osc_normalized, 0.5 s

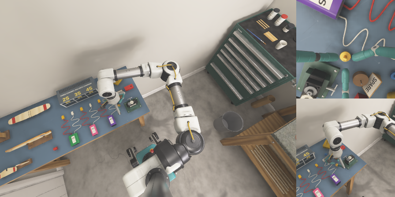R 487 3 12, 0 0 -100, 99 -15 0, 29, tips 0 -21 168, 18 10 167, -18 10 167. Camera 137 -33 891, 31 -18 -93, -51 -86 0

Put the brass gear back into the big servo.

[0.001, -0.004, -0.075, 0.000, 0.000, 0.001, 0.67, 0.000, 0.000, 0.000, 0.000, 0.000, 0.000, 0.000, 0.000, 0.000]
